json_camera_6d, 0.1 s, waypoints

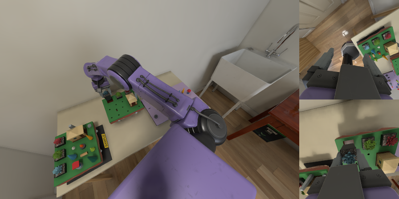R -311 -38 719, 0 60 80, 87 -39 30, 45. L -523 311 236, 0 60 80, 26 -77 58, 94. Base. Head -45 53. Camera 717, 0 -60 -80
{"right": {"position": [-0.311, -0.038, 0.719], "rotation": [-0.491, -0.695, 0.524, 0.871, -0.393, 0.295], "gripper": 0.045}, "left": {"position": [-0.523, 0.311, 0.236], "rotation": [-0.967, -0.205, 0.152, 0.255, -0.771, 0.584], "gripper": 0.094}, "base": [0.000, 0.000, 0.000], "head": [-0.792, 0.924]}

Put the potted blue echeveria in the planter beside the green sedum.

{"right": {"position": [-0.311, -0.038, 0.721], "rotation": [-0.492, -0.698, 0.521, 0.871, -0.392, 0.297], "gripper": 0.044}, "left": {"position": [-0.522, 0.311, 0.236], "rotation": [-0.967, -0.205, 0.153, 0.256, -0.771, 0.584], "gripper": 0.094}, "base": [-0.001, 0.000, 0.000], "head": [-0.778, 0.924]}
